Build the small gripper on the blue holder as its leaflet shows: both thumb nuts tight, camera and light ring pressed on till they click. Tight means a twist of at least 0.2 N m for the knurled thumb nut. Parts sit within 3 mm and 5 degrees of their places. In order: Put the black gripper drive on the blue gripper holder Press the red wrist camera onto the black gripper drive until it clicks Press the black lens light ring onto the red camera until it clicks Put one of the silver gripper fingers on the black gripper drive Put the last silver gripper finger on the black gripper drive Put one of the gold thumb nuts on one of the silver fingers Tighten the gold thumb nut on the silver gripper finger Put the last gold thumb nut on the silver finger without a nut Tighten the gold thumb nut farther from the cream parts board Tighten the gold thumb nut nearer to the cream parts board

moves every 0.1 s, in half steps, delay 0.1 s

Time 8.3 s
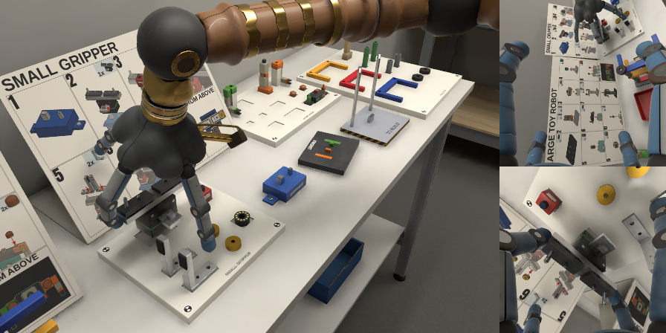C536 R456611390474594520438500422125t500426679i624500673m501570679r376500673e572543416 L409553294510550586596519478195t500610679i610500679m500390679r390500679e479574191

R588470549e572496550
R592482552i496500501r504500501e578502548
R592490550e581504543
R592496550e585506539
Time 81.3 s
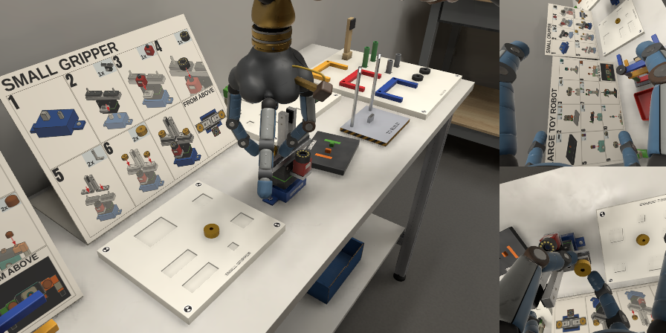C536 R503605412500600500400500501026t500477679i644500659m500523680r361500663e606541436 L409553294510550586596519478195t500610679i610500679m500390679r390500679e479574191

R502498500500488502500t500503499i501500500m500496498r496500496
R502498500500558500500t500503498i495500504m500494497r500500499e498512496
R504500500500590500500t500505498i494500505m500494497r501500501
R502500500500594500500i495500504r501500501e495518494
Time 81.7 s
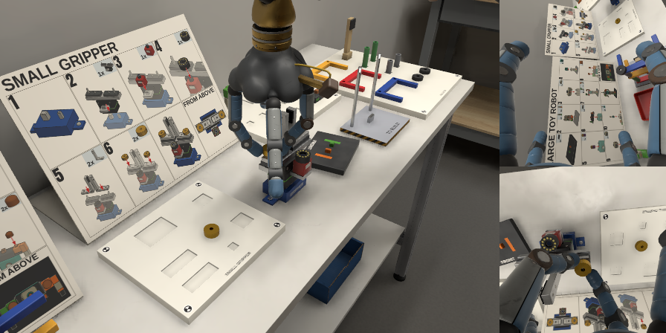C536 R504605412500600500400500508021t500480679i642500661m501520679r360500663e606540436 L410553294510550586596519478195t500610679i610500679m500390679r390500679e479574191

R504498500500592500500i499500500m498495498
R502498500500592500500r501500501e495520492
R502500500498592500500
R504500500498592500500e495520492
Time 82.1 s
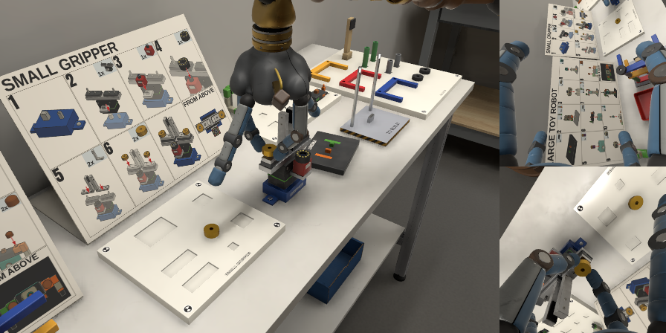C536 R504605411500600500431500572020t500480679i633500668m500520679r361500664e606544435 L410553294510550586596519478195t500610679i610500679m500390679r390500679e479574191

R502500500500592500500
R502498500500592500500
R504498500500580500500t500503498i504500497m499496498e493520491
R504500500500512500500t500501499i502500499m500498499
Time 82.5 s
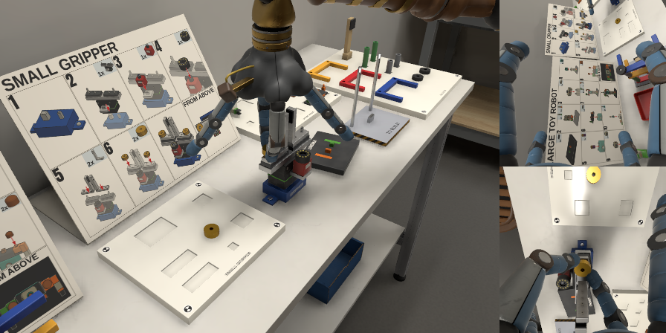C536 R503605411499600500495500600020t500480679i633500668m500520679r361500664e605550433 L410553294510550586596519478195t500610679i610500679m500390679r390500679e479574191

R502498500500440500500t500499500i501500500m500501500
R504498502500412500500t500498500e499474508
R504500502500406502500t500498500m501502500
R502498500500406502500t500498500m501502500e497476506
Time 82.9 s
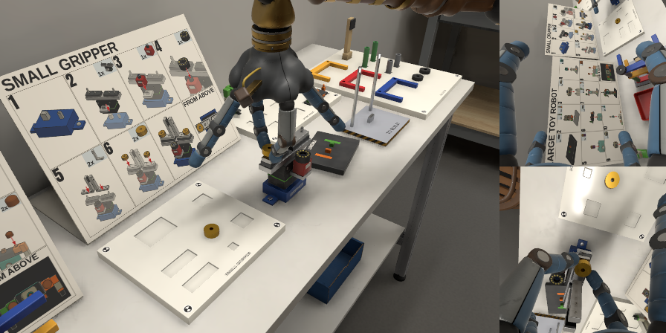C536 R504605412500600500454500589024t500478679i633500668m500522680r361500664e605548434 L409553294510550586596519478195t500610679i610500679m500390679r390500679e479574191

R502498500500408500500t500496500i503500498m501504500r499500499
R502498500500408500500t500497500i508500494r496500496e492478503
R504498500500408502500m500502499r494500495
R504498500500408502500t500506499i510500491m499494499r493500494e498480504
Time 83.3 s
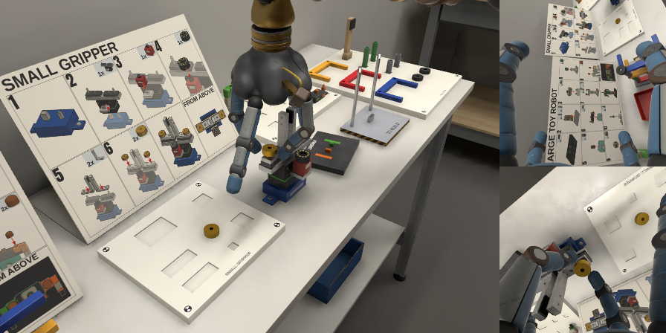C536 R503605411500600500407500536031t500475679i637500665m501525680r360500662e605542435 L409553294510550586596519478195t500610679i610500679m500390679r390500679e479574191

R504498500500408500500
R502498500500422500500t500506500
R502500500500490500500t500501500m500498499e494498499
R502498500500560500500t500502498i496500503m501496497r502500502e496508496
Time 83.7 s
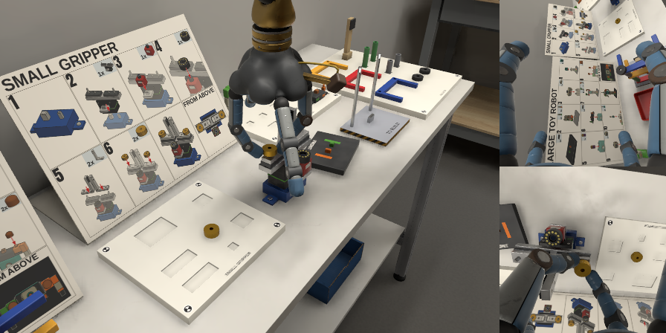C536 R504605411500600500402500478022t500480679i645500658m499521679r355500658e606539436 L410553294510550586596519478195t500610679i610500679m500390679r390500679e479574191

R502498500500588500500i495500505r504500504
R502498502500594500500t500504498i495500505m500495498r505500504e493520493
R504500500500594500500i493500506m499496499r505500504
R504498500500592500500i497500503m498496499r504500503e493520493
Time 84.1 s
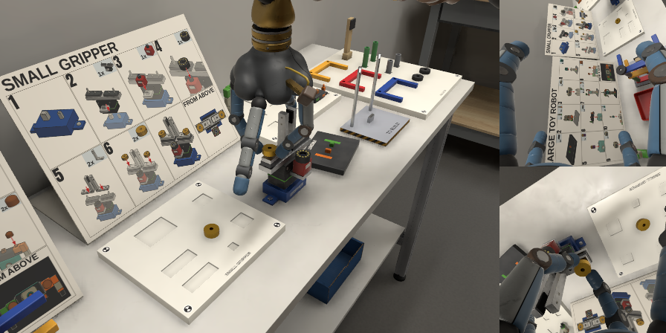C536 R504605412500600500410500544021t500479679i641500662m501520678r360500662e606542436 L410553294510550586596519478195t500610679i610500679m500390679r390500679e479574191

R504500500500592500500r505500504
R502500500500592500500e495520492
R502498500500592500500
R504500500500592500500
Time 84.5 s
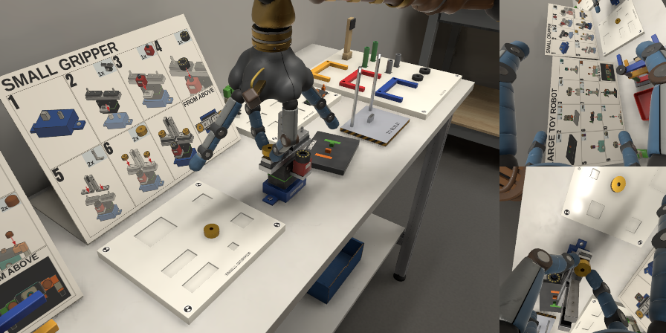C536 R503605412500600500461500592020t500480679i637500666m500520679r364500666e605547434 L410553294510550586596519478195t500610679i610500679m500390679r390500679e479574191

R504500500500584500500e495522491
R504500500500552500500
hold
hold
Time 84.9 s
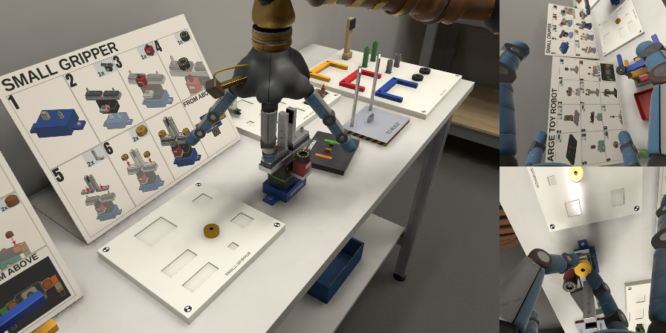C536 R504605411500600500511500599020t500480679i636500666m500520679r365500667e605551433 L409553294510550586596519478195t500610679i610500679m500390679r390500679e479574191

hold
R502498500500460500500t500502499i501500499m499498499
R502498500500420500500t500501500i501500500m500499500e497476506
R504498502500408500500t500499500m501501500
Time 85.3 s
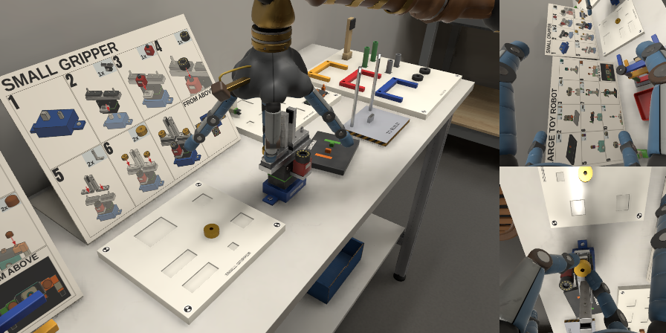C536 R503605411500600500489500599021t500480679i636500666m499520679r365500667e605550433 L410553294510550586596519478195t500610679i610500679m500390679r390500679e479574191

R504500502500408502500t500498500i501500499m502502500e499474508
R502498500500408502500t500498500i500500501m501503500
R504498500500408500500t500497500i498500502m501503500
R504498500500408500500i499500500e492480503
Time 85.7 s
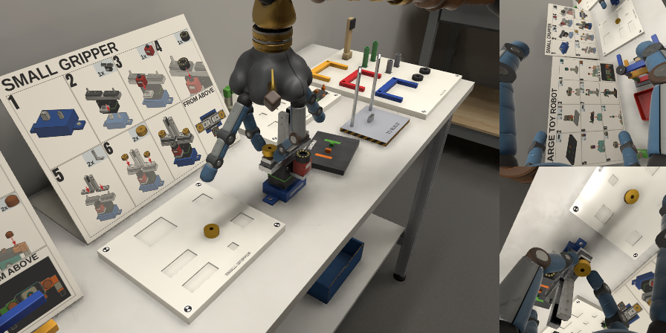C536 R504605411499600500426499567026t500477679i637500665m500523679r365500667e606545435 L410553294510550586596519478195t500610679i610500679m500390679r390500679e479574191

R502498500500408500500i505500496r495500496
R502498500500408500500t500505500i512500490m500495500r489500491e494480503
R502498500500408500500i512500490
R504498500500420500500t500506500m500494500
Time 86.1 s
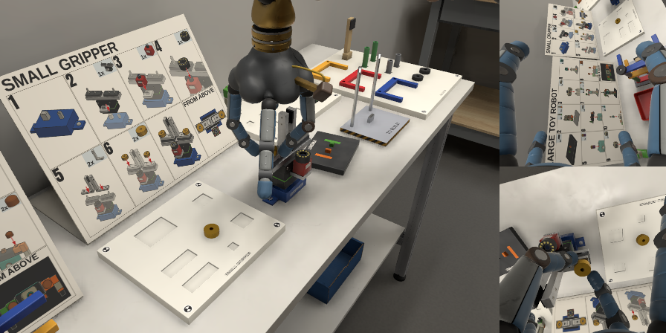C536 R504605412500600500400500501025t500478679i642500662m500523679r358500661e606540436 L409553294510550586596519478195t500610679i610500679m500390679r390500679e479574191

R504498500500488502500t500503498i502500498m500496498r499500499e498496500
R502498502500560500500i497500502m500496497r503500502
R502498502500590500500t500505498i494500505m500493497r505500504
R502500500500594500500i492500506m498493497r506500505e497520494
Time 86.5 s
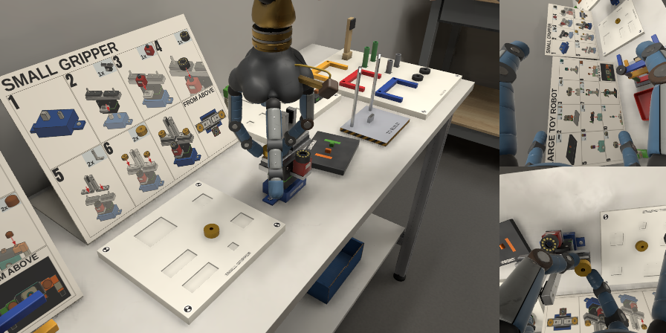C536 R504605412500600500400500508021t500480679i643500660m501520679r357500660e606539436 L410553294510550586596519478195t500610679i610500679m500390679r390500679e479574191

R504500500498592500500i492500506m498494498r508500506
R502498500500592500500t500505498i493500505e493518493
R502500500500592500500
R504500500500592500500i497500502r504500502e495522492
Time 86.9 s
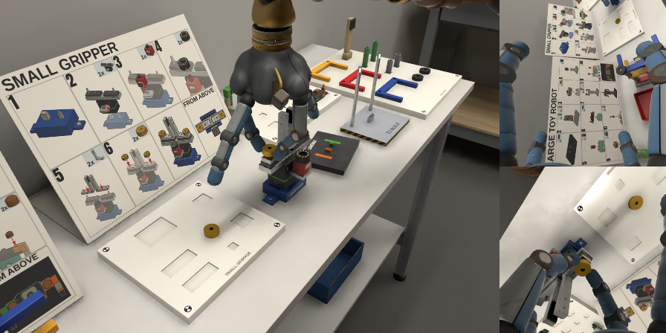C536 R504605411500600500431500572020t500480680i634500666m501520679r365500666e606544435 L410553294510550586596519478195t500610679i610500679m500390679r390500679e479574191

R502500502500592500500
R502500500500592500500e495522491
R504498500500580500500t500504498m499495498
R504500500500512500500t500501499m500498499r499500500
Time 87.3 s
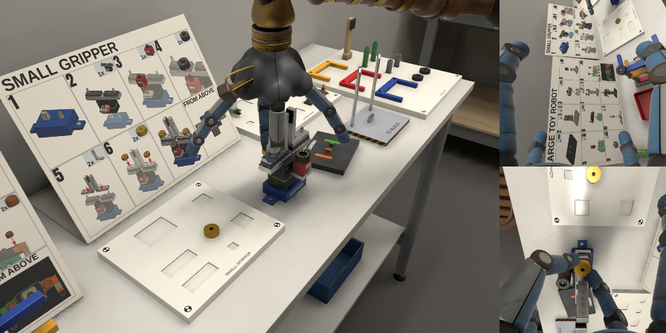C536 R503605411500600500495500600020t500480680i633500668m500520680r369500668e605549433 L409553294510550586596519478195t500610679i610500679m500390679r390500679e479574191

R504500500500440500500t500499500m500501500e496484504
R504498502500410502500t500498500
R502498502500406502500t500498500m501502500e497476506
R502498500500408500500t500498500m501502500
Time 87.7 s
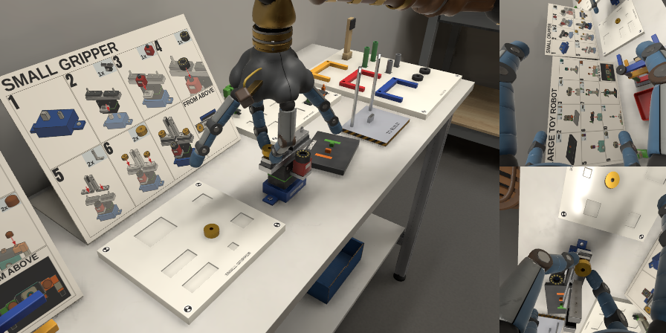C536 R504605412499600500454500589024t500478680i633500668m500522680r367500668e606548434 L409553294510550586596519478195t500610679i610500679m500390679r390500679e479574191

R502498500500408500500t500495499i503500498m501505499r498500498e494476505
R502498500500408502500t500496499i508500495m500503499r492500494
R504498500500408500500t500498499i510500493r490500492e496478504
R504500500500408500500t500506500i510500492m499495500r489500492
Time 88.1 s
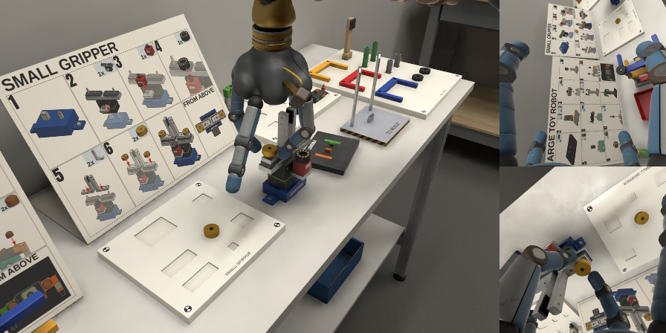C536 R504605411499600500407500536032t500474679i639500664m500525679r363500664e606542436 L409553294510550586596519478195t500610679i610500679m500390679r390500679e479574191

R502498500500408500500t500505500
R502498500500422500500t500505500m500495500e494486501
R502498500500488502500t500502499i501500499m500497499
R504498502500560500500t500504498i497500502m500495497r503500502e500508498
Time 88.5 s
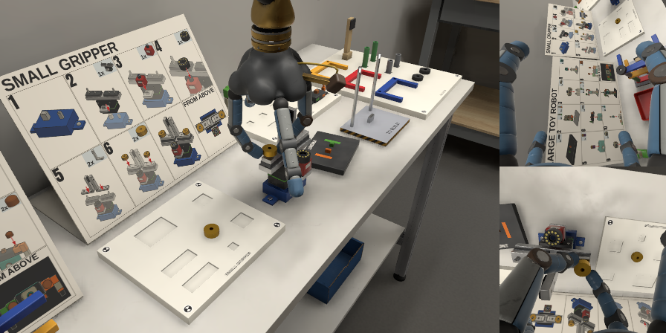C536 R503605412500600500402500478023t500479679i646500658m500521679r354500658e605538436 L409553294510550586596519478195t500610679i610500679m500390679r390500679e479574191

R504498500500590500500i495500504r505500504
R502498500500594500500i493500505m499495498r505500504
R502498500500592500500i492500506r501500501e497518494
R502498500500592500500i493500505r499500499
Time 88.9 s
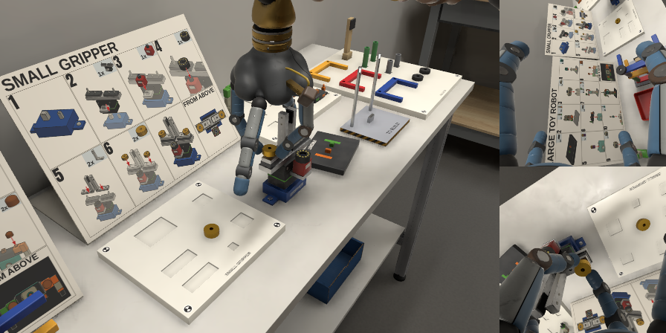C536 R504605412500600500410500543021t500480679i639500663m501520679r364500666e606542436 L410553294510550586596519478195t500610679i610500679m500390679r390500679e479574191

R504498500500592500500i495500504e495520492
R504498500498592500500i496500503
R502498500498592500500r502500501e495522492
R504500500500592500500r504500503
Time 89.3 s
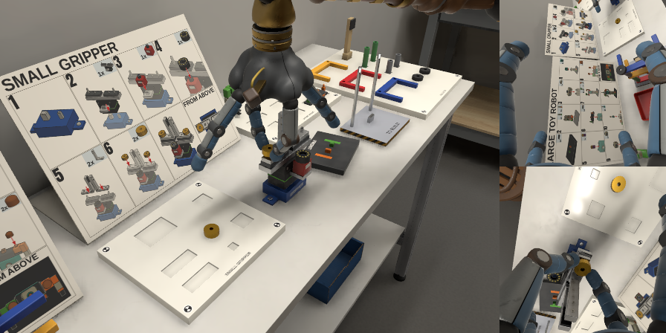C536 R504605412499600500461500592021t500480679i633500667m500520679r362500664e606546434 L409553294510550586596519478195t500610679i610500679m500390679r390500679e479574191

R504498500500578500500t500502499m499497498r503500502
R502498500500512500500t500501500m500499500r499500499e494500497
R502498500500442500500t500499500i501500500m500501500r497500498
R504498500502410500500t500498500m500501500e497474506
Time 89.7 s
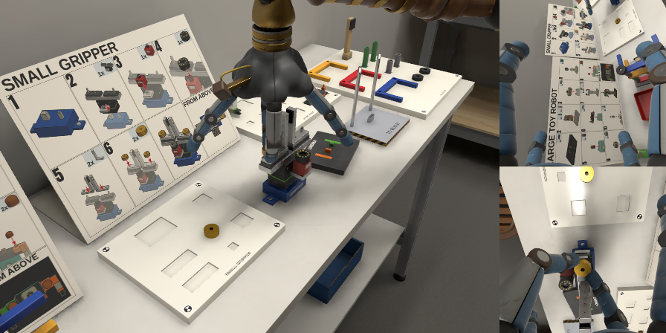C536 R503605412500600500489500599022t500479679i632500668m500521679r365500666e605550433 L410553294510550586596519478195t500610679i610500679m500390679r390500679e479574191

R504500500500406502500t500498500m500502500
R502498500500408502500t500497500i499500500m501502500e497476506
R502500500500408500500i500500499m501503500
R504498502500408500500i504500497r498500498e494476505
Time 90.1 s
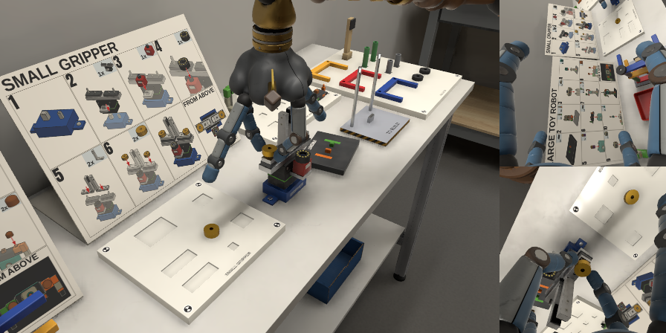C536 R503605411499600500426499567027t500476679i632500668m500523679r362500664e606544435 L410553294510550586596519478195t500610679i610500679m500390679r390500679e479574191

R504498500500408500500i509500494r495500496
R502496500500408502500t500504500i512500491m499495499r492500493
R502498500500408500500t500505500m499494499e496482502
R504500500500422500500t500505500m500494500
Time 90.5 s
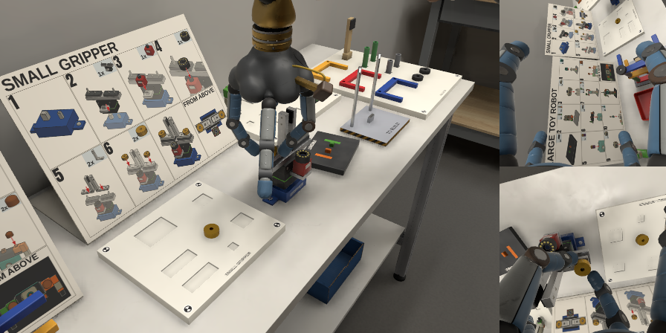C536 R504605411499600500400499501025t500477679i643500660m500523679r356500660e606540436 L410553294510550586596519478195t500610679i610500679m500390679r390500679e479574191

R502498500500488500500t500502499m500497499r498500498
R502498502500560500500t500502498i498500502m501496497r500499500e496510496
R502498500500590500500t500504498i495500504m500494497r502500501
R504498500500594500500i494500505r502500502
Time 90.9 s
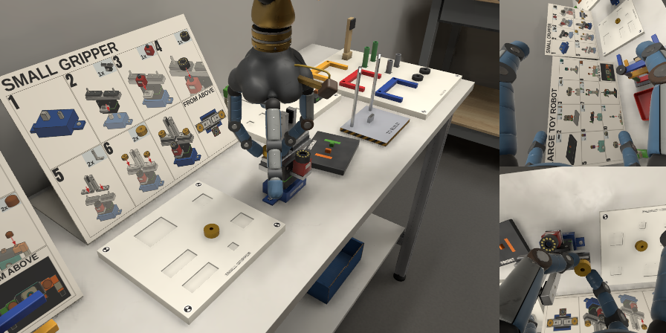C536 R504605412500600500400500508021t500479679i644500659m501520679r358500662e606539436 L409553294510550586596519478195t500610679i610500679m500390679r390500679e479574191

R504498500500592500500m498495498r502500501e497518494
R504498500500592500500i495500504
R502500500500592500500r499500499e495520492
R502500500500592500500
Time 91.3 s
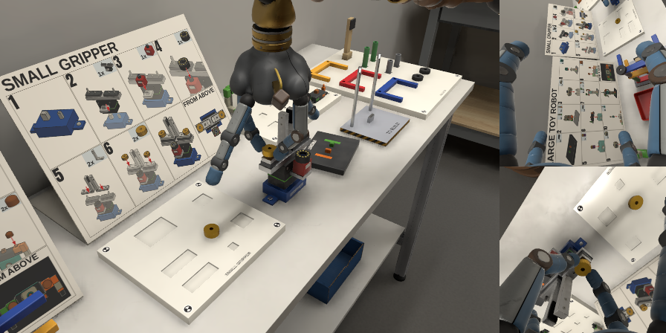C536 R504605411500600500431500572020t500480679i638500664m501520679r366500667e606544435 L410553294510550586596519478195t500610679i610500679m500390679r390500679e479574191

R504498500500592500500e495520492
R504498500500592500500
R504498500500578500500t500503499m499496498r497500498
R502498500500512500500t500501500m499499500r499500499e496500498
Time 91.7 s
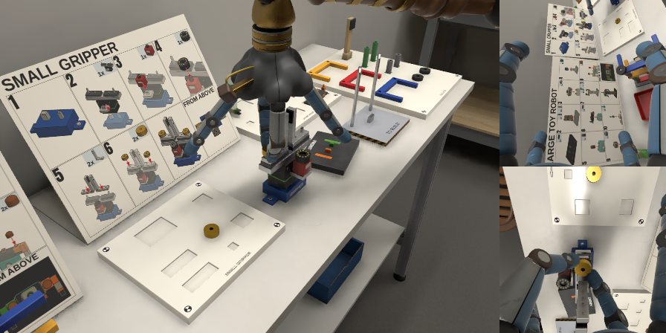C536 R504605411500600500495500600020t500480679i636500666m501520679r366500667e605549434 L409553294510550586596519478195t500610679i610500679m500390679r390500679e479574191

R502498500500440500500t500499500m500501500r501500500
R504498502500410502500t500498500m500501500r501500500e497476506
R504498502500408502500t500498500m501502500
R504498500500408500500t500498499m501502499e494476505
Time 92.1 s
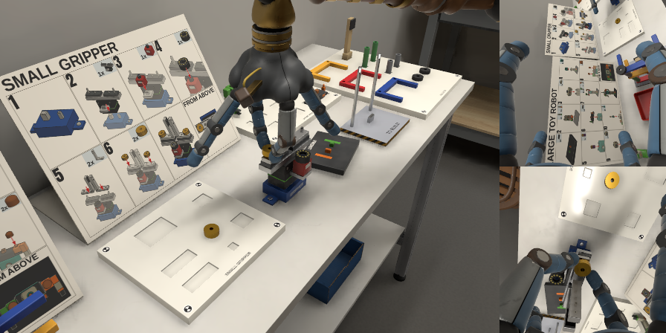C536 R504605412500600500454500589024t500478680i636500666m500522679r371500671e606547434 L409553294510550586596519478195t500610679i610500679m500390679r390500679e479574191

R502500500500408500500t500497499m500503499r494500496
R502498500500408500500i502500499m500503500r492500494e496478504
R504500500500408500500i506500495r493500495
R502498500500408502500t500504500i509500492m500496500r485500488
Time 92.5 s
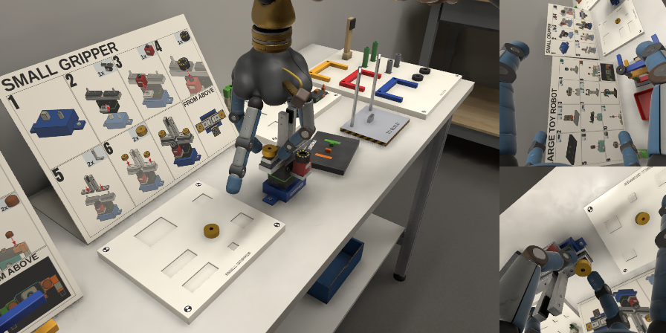C536 R504605412500600500407500536030t500475679i638500665m500525679r368500669e606542436 L409553294510550586596519478195t500610679i610500679m500390679r390500679e479574191

R502498500500408502500e494480503
R504498500500422500500t500504500m500495500
R504498500500488500500t500504500m500496500
R502498500500558500500t500502499i504500497m500496498r501500500e493514495
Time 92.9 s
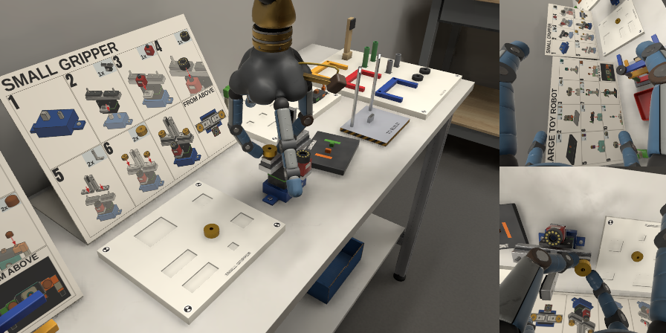C536 R504605412500600500402500478023t500479679i641500662m500521679r355500658e606538437 L410553294510550586596519478195t500610679i610500679m500390679r390500679e479574191

R502498500500590500500i501500499m500496497r504500503
R502498500500594500500t500504498i499500501m499494497r505500504e495516494
R504500500498592500500i497500503m499495498r507500506
R504498500500592500500i496500503r507500506e497518494
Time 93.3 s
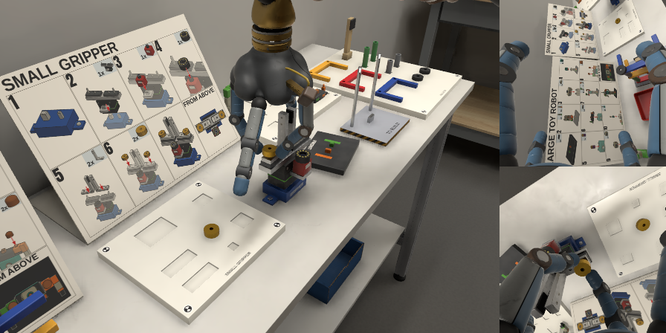C536 R503605412500600500410500543021t500479679i642500661m501520678r359500661e606541436 L409553294510550586596519478195t500610679i610500679m500390679r390500679e479574191

R502498500500592500500r507500505
R502498500500592500500i497500502r504500502e491522491
R504498500500592500500i496500503m499495498r502500501
R504500500500592500500i495500503r502500501e497522492
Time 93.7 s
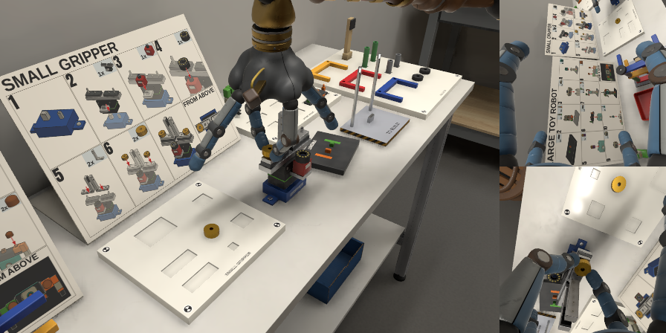C536 R504605412500600500461500592021t500480679i637500665m500520679r367500667e605546435 L410553294510550586596519478195t500610679i610500679m500390679r390500679e479574191

R504498500498586500500
R502498502500552500500i497500502m498495498
R502500502500516500500
hold
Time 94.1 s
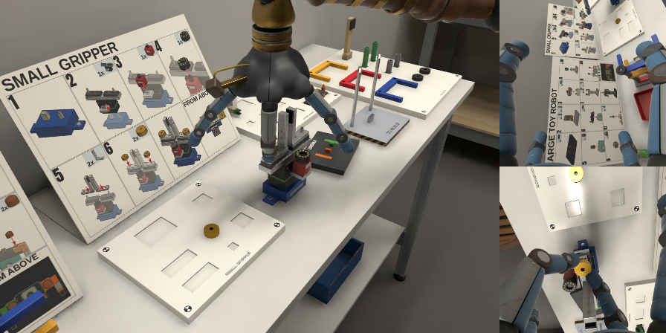C536 R503605412500600500511500599020t500480679i632500668m500520679r368500668e605550433 L410553294510550586596519478195t500610679i610500679m500390679r390500679e479574191

R504498500
R504498500500492500500t500503499m500496499
R504498500500460500500t500501500m500499500e496484504
R504498500500424500500t500499500m500501500
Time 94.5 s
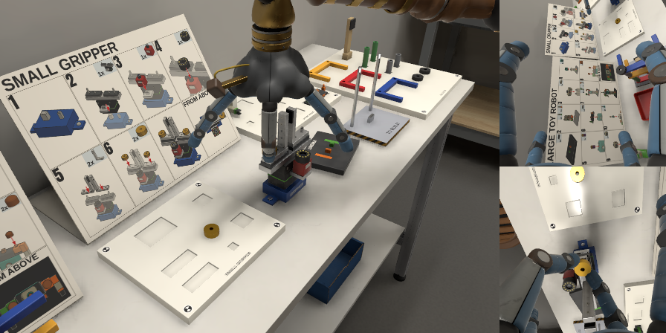C536 R503605411500600500504500600021t500480679i632500668m499520679r368500668e605550433 L409553294510550586596519478195t500610679i610500679m500390679r390500679e479574191

R504500500500410502500t500498500e497476506
R502498500500408502500t500498499m501502499
R502498502500408500500t500498499m501502499
R502498500500408500500t500497500m501503500e492478503
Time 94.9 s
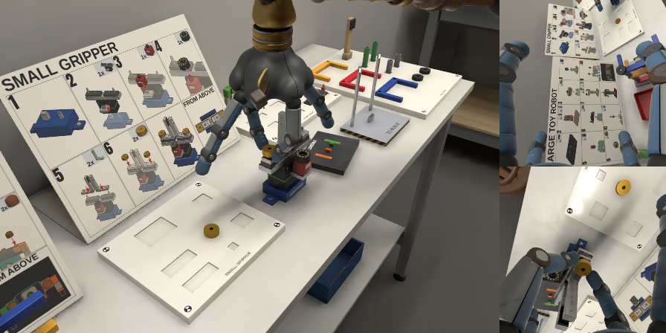C536 R504605412500600500439500579025t500478679i632500668m499522679r368500668e606545435 L410553294510550586596519478195t500610679i610500679m500390679r390500679e479574191

R502498500500408502500i505500497m500503500r495500497
R504500500500408502500i509500493r491500494e498480504
R504498500500408500500t500504500i513500490m500495500r487500490
R502496500500408500500t500505500m500495500
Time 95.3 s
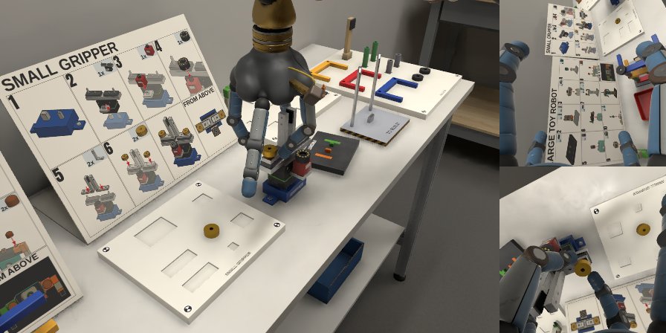C536 R504605412500600500402500519030t500475679i638500664m500525679r362500664e606541436 L410553294510550586596519478195t500610679i610500679m500390679r390500679e479574191

R502500500500422500500t500505500m500495500e492484501
R502500500500488500500t500502499i501500499m500497498
R504498500500560500500t500503498i497500502m500495497r504500504
R504498500500590500500i495500504r508500506e495518494
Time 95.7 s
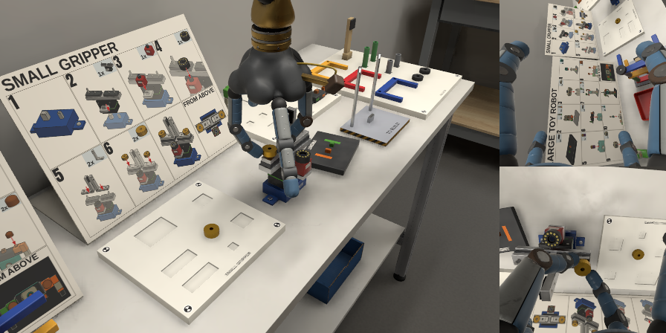C536 R504605411500600500401500490022t500479679i645500658m500520679r354500658e605538437 L409553294510550586596519478195t500610679i610500679m500390679r390500679e479574191

R502498502500594500500t500503499i492500506
R502498500500592500500i493500506r504500503e495516494
R504498500500592500500i493500505m498496499
R504498500500592500500i494500504r496500497
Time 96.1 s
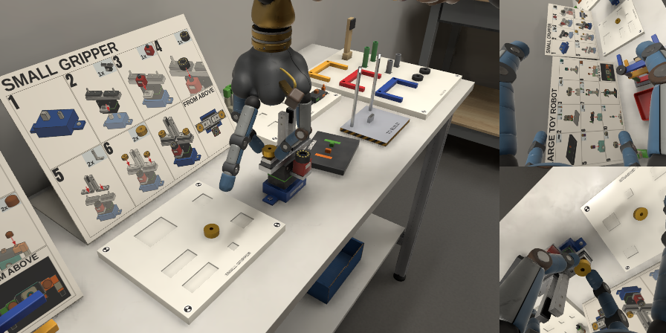C536 R504605412500600500419500559021t500480679i637500665m501520678r366500668e606542436 L410553294510550586596519478195t500610679i610500679m500390679r390500679e479574191

R502498500500592500500e495522492
R502498500500592500500
R504500500500592500500e495524491
R504500500500578500500m499497499r498500499
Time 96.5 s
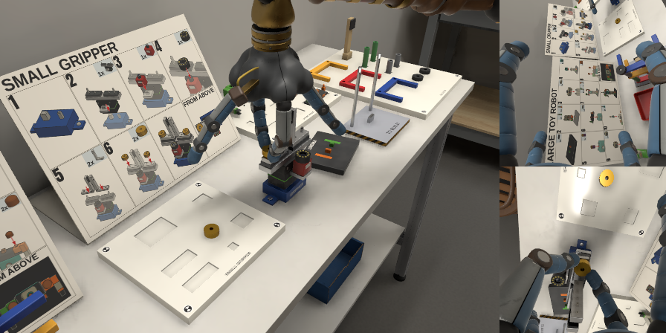C536 R503605411500600500478500598021t500480679i632500668m500520679r364500666e605547434 L410553294510550586596519478195t500610679i610500679m500390679r390500679e479574191

R504498500500512500500t500501500m500499500r499500500e496500498
R504500500500442500500t500499500m500501500r501500501
R504498502500412502500t500498500r501500501e497476506
R502498502500406502500t500497500m500502500
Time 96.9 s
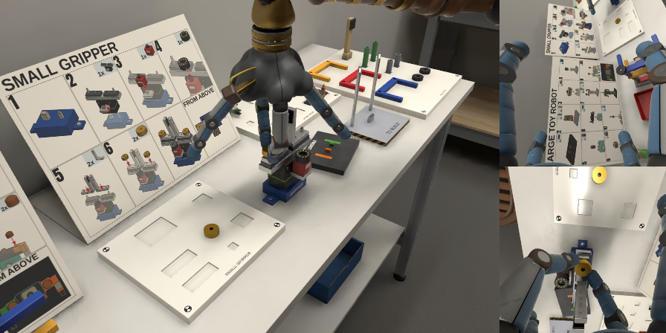C536 R504605411500600500472500596023t500479679i632500668m500521679r364500666e605548434 L410553294510550586596519478195t500610679i610500679m500390679r390500679e479574191

R502498500500406500500t500497500m500502500e494476505
R502498500500408500500t500497500m500503500
R504498500500408500500i505500497r496500497e496478504
R504500500500408502500i509500494r493500494
